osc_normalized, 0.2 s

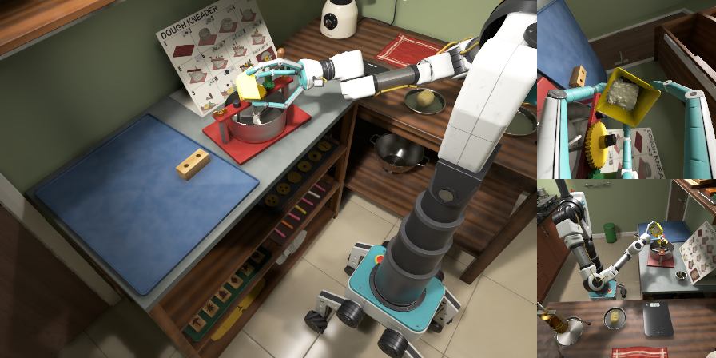R 569 62 1060, 59 81 -2, 59 -41 70, 88, tips 0 -46 199, 45 28 199, -44 27 199. Base. Camera -15 664 1677, 42 -47 -78, -78 -63 -5

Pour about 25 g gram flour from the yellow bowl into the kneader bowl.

[-0.010, -0.020, -0.027, 0.072, -0.053, 0.001, 0.17, 0.000, 0.000, 0.000, 0.000, 0.000, 0.000, 0.000, 0.000, 0.000, 0.000, 0.000, 0.000]
